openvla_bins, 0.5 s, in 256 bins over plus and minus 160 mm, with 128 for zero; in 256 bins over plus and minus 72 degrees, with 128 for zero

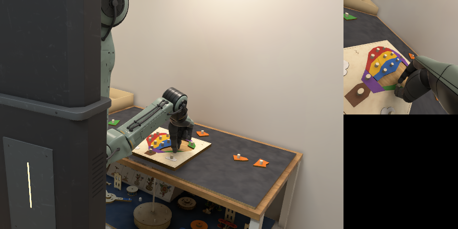R 20 127 1298, -7 94 34, 36 -30 88, 6, tips 19 38 148, 21 74 150, 8 54 78, -14 51 70. Base. Camera 579, 8 -94 -32

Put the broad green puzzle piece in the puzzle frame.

128 117 125 128 128 128 18 128 128 128 128 129 128 128 127 132 129 127 134 128 128 128
